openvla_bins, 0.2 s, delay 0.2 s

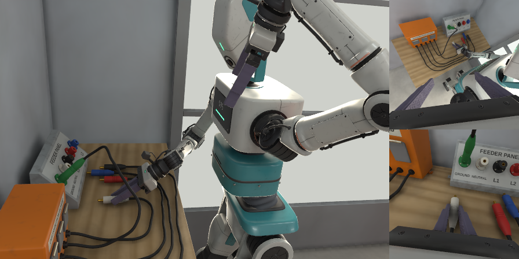R -294 255 1263, -83 55 4, -21 -38 90, 26. L 96 -106 814, -33 68 65, 22 -62 76, 128. Base. Camera 751, 8 -92 -38

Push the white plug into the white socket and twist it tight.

131 109 129 127 130 124 0 128 128 128 128 128 128 255 128 128 128
